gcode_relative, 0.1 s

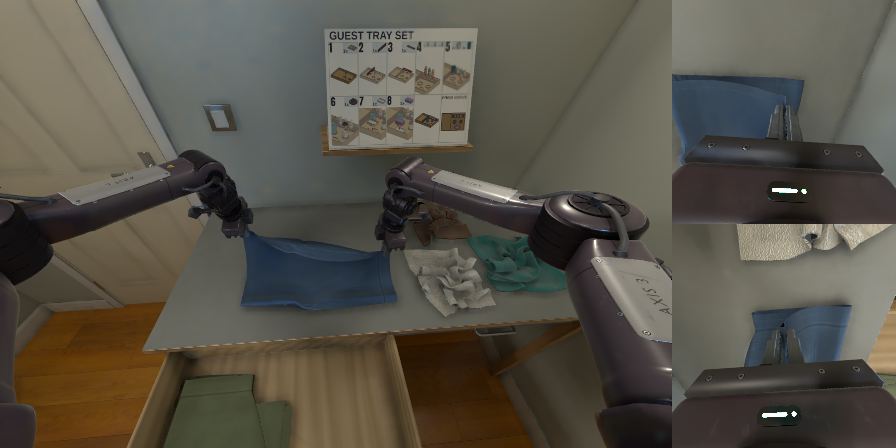R 600 -157 906, 7 1 -100, -99 -14 -7, 8. L 646 290 943, 31 3 -95, 94 9 32, 3. Base. Head 0 43. Camera 140 1 1455, 73 0 -69, 0 -100 0

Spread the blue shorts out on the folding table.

T1 G91 G1 X3.6 Y1.3 Z-3.3 A0.2 B0.9 C0.0 S4.0
T2 G91 G1 X7.2 Y0.8 Z-5.7 A-0.1 B0.6 C0.0 S0.7
